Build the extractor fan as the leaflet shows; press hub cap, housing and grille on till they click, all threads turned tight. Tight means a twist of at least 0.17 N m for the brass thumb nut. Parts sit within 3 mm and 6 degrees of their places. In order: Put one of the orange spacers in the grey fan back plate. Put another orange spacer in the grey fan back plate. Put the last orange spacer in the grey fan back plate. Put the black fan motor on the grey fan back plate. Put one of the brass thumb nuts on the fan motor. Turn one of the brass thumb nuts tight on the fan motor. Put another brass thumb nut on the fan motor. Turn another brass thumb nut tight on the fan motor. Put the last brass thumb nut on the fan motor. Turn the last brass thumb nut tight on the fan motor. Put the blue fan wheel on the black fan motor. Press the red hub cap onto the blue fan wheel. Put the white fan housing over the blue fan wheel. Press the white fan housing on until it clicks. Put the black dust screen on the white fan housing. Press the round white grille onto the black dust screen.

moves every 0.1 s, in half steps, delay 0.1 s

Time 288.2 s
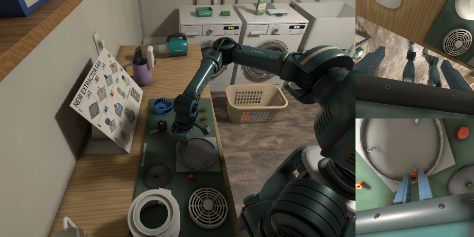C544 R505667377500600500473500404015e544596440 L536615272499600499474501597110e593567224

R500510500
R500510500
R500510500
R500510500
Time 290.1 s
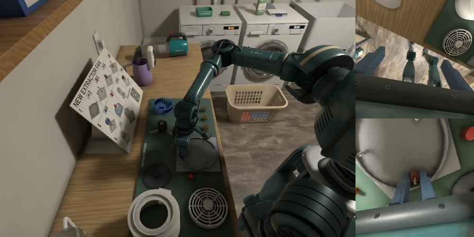C544 R505673377499600500473499404021e544598439 L536615272499600499474501597110e593567224

R501464503500500500513
R503452512
R504452526500508500500
R509466550501540498500
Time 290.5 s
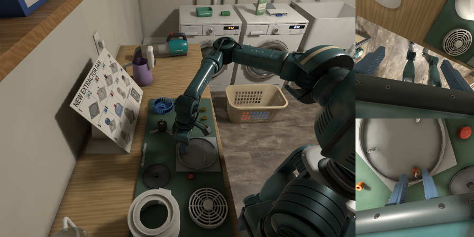C544 R505665379499600500472499404034e546595443 L536615272499600499474500597110e593567224

R515484572501572498500
R516496588500586500500
R519504596500588500500
R518510593500588500500
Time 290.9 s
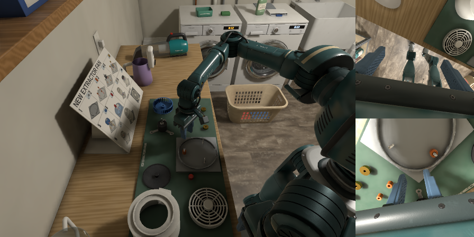C544 R508661396499600500427499432034e558594455 L536615272499600499474500597110e593567224

R516514583500582500500
R511524559500554500500
R506530535500522500500
R504520517
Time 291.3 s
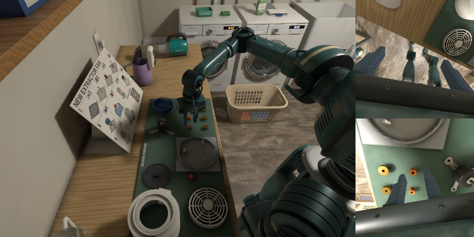C544 R512666412499600500403499475034e567595461 L536615272499600499474500597110e593567224

hold
R500502500
hold
R500502500
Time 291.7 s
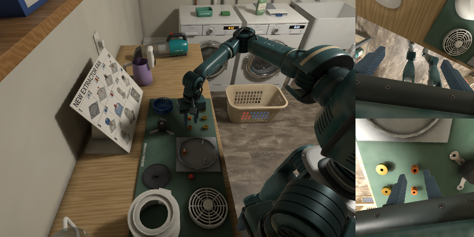C544 R512667413499600500403499476034e567595462 L536615272499600499474500597110e593567224

R499514497
R499528497
R499532497
R500528500500500500475
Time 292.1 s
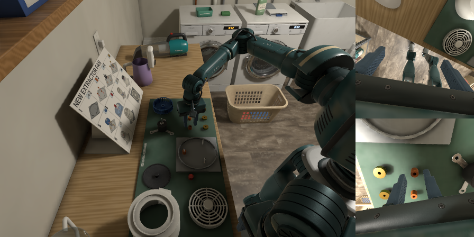C544 R512672412499600500403499475034e566596461 L536615272499600499474501597110e593567224

R500516500
hold
hold
hold
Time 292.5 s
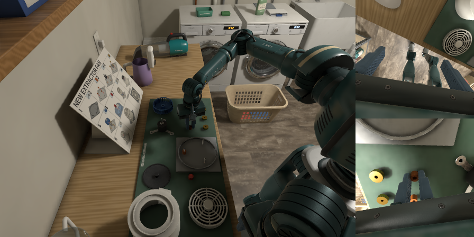C544 R512674412499600500403499475015e566597460 L536615272499600499474501597110e593567224

hold
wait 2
R507478488501504498500e497488501
R514456473501512498500
R527448448500532500500
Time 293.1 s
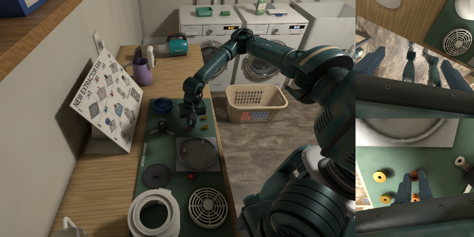C544 R513670410500600501402500480015e566595460 L536615272499600499474501597110e593568224

R540454428498550499500
R541462420498558499500
R539474425501556498500
R528494445501538498500
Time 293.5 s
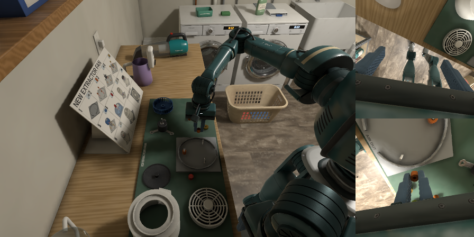C544 R522661393500600501402500520015e560594457 L536615272499600499474501597110e593568224

R517514466498518499500
R509514484
hold
R500500500
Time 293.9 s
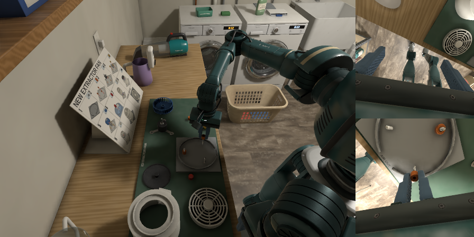C544 R524663389500600500404500527015e558595455 L536615272499600499474501597110e593568224

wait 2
R500506500
R498510499
R498510499
R500510500
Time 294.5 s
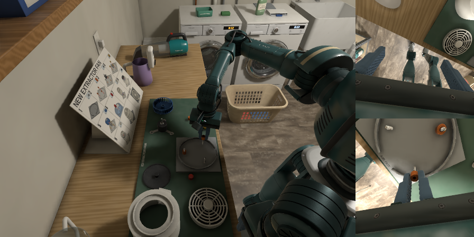C544 R524664389500600500404500527015e558595455 L536615272499600499474501597110e593568224

R502512501
R500512500
R500510500
R500510500
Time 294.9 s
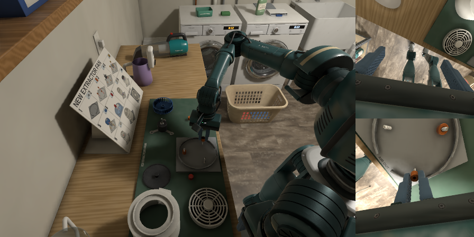C544 R524667389500600500404500527015e557596454 L536615272499600499474501597110e593568224

R500510500
R500510500
R500510500
R500510500
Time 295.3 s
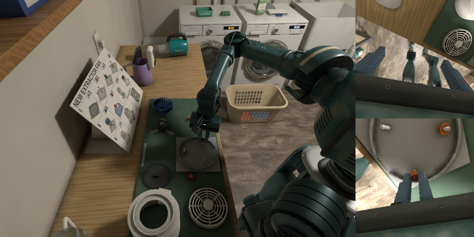C544 R524669389500600500404500527015e557597454 L536615272499600499474501597110e593568224

R500510500
R500510500
R500510500
R500510500
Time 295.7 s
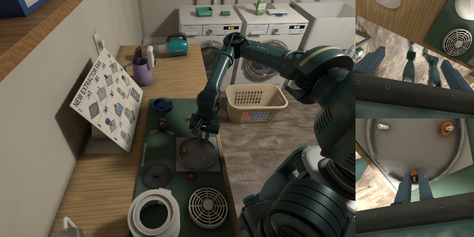C544 R524671389500600500404500527015e557598454 L536615272499600499474501597110e593568224

hold
R500502500
hold
hold
R500500500500500500510
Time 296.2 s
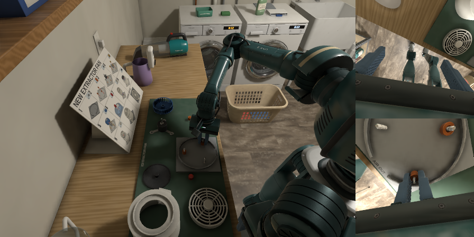C544 R524673389500600500404500527015e557598454 L536615272499600499474501597110e593568224

R500500500500500500506
hold
hold
hold
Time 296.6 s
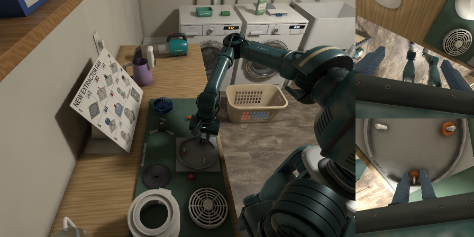C544 R524673389500600500404500527021e557598454 L536615272499600499474501597110e593568224

hold
R500484500
R499464502500500500513e503482503
R497452512
R492452529
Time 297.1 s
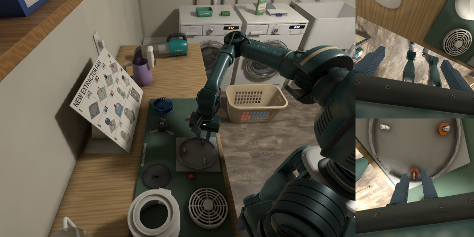C544 R524666390500600500404500527034e558595455 L536615272499600499474500597110e593567224

R481468559
R471486586
R468498599
R469504602
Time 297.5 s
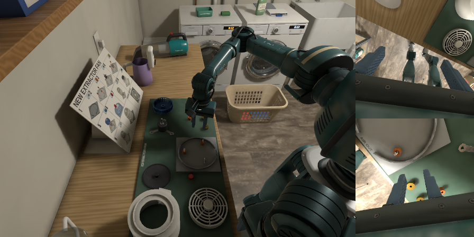C544 R519662407500600500404500527034e568594462 L536615272499600499474500597110e593568224

R468510598
R472514588
R478524565
R487532540
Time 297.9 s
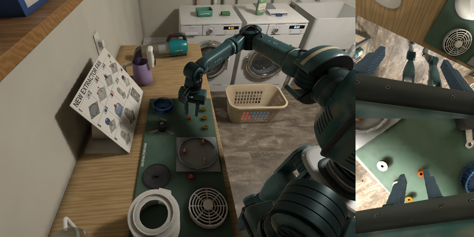C544 R513665425500600499404500527034e575594465 L536615272499600499474500597110e593567224

R494522519
hold
hold
R501500498
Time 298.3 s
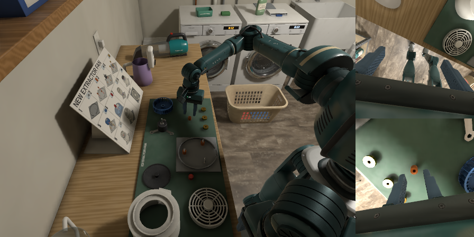C544 R512668428500600500404500527034e575595465 L536615272499600499474500597110e593567224

R501502498
R501514498
R499526497
R499530497
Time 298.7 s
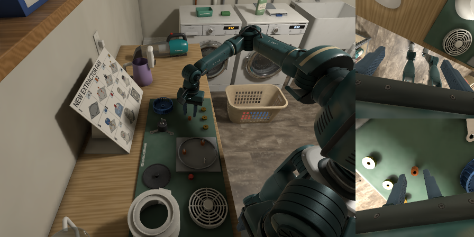C544 R512671427500600500404500527034e574595465 L536615272499600499474501597110e593567224

R501526498
R500516500
hold
R500500500
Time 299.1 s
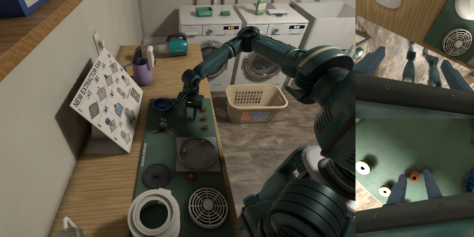C544 R512674427500600500404500527034e573596465 L536615272499600499474501597110e593567224

R500500500500500500475
hold
hold
hold
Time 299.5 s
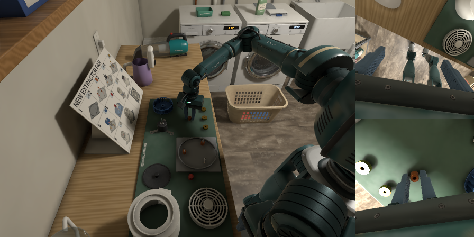C544 R512674427500600500404500527016e573596465 L536615272499600499474501597110e593567224

hold
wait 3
R502476494
R505454483500498500500
R510452456500490500500
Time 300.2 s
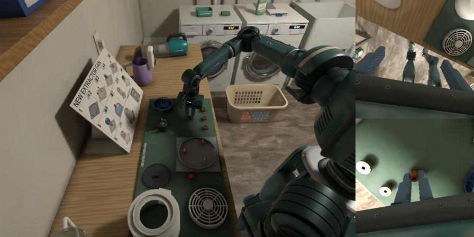C544 R512671426500600500404500527015e574595465 L536615272499600499474501597110e593567224

R513460429500482500500
R517470411500476500500e462492481
R519480406500476500500e456492476
R521484407500478500500e452496470
